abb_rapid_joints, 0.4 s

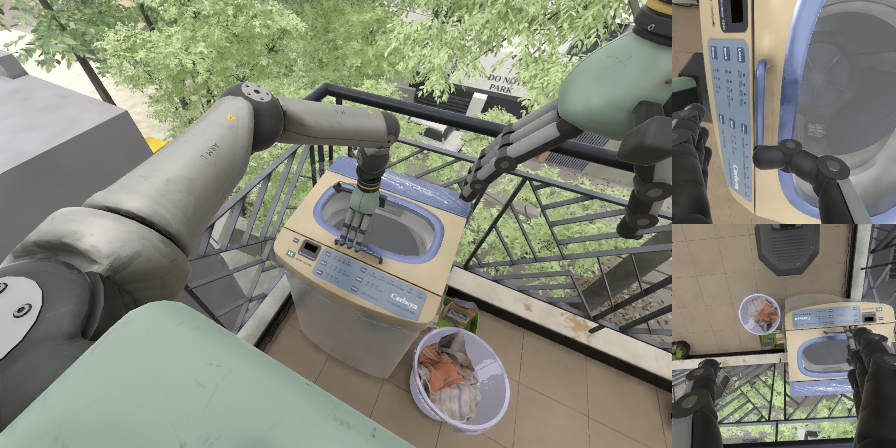R joints 155 19 -113 108 -70 57 87, 406 -63 1402, 0 0 -100, 0 100 0, 126, tips 0 -75 145, 23 74 147, 0 74 147, -23 74 147. L joints 90 22 -115 62 -72 16 -48, 608 209 975, -12 -1 -99, 99 0 -12, 48, tips 0 -15 118, 23 -81 144, 0 -81 144, -23 -81 144. Torso joints 886. Camera 123 36 1607, 56 30 -77, 47 -88 0
T_ROB_R: MoveAbsJ [154.8,18.6,-113.3,108.4,-70.4,57.5,87.1], vmax, fine, tool0;
T_ROB_R: g_MoveTo 126.1;
T_ROB_R: Set_thumb [0.0,-75.3,145.1];
T_ROB_R: Set_index [23.0,73.6,146.7];
T_ROB_R: Set_middle [0.0,73.6,146.7];
T_ROB_R: Set_ring [-23.0,73.6,146.7];
T_ROB_L: MoveAbsJ [89.5,21.5,-114.9,62.5,-71.9,16.0,-47.7], vmax, fine, tool0;
T_ROB_L: g_MoveTo 47.9;
T_ROB_L: Set_thumb [0.0,-15.4,118.0];
T_ROB_L: Set_index [23.0,-81.0,143.6];
T_ROB_L: Set_middle [0.0,-81.0,143.6];
T_ROB_L: Set_ring [-23.0,-81.0,143.6];
Set_torso [885.8];

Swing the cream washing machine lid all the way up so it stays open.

T_ROB_R: MoveAbsJ [154.8,18.6,-113.2,108.5,-70.4,57.5,87.2], vmax, fine, tool0;
T_ROB_L: MoveAbsJ [82.0,17.6,-117.1,53.4,-66.1,15.5,-50.7], vmax, fine, tool0;
T_ROB_L: g_MoveTo 48.5;
T_ROB_L: Set_thumb [0.0,-15.3,118.4];
T_ROB_L: Set_index [23.0,-81.2,143.5];
T_ROB_L: Set_middle [0.0,-81.2,143.5];
T_ROB_L: Set_ring [-23.0,-81.2,143.5];
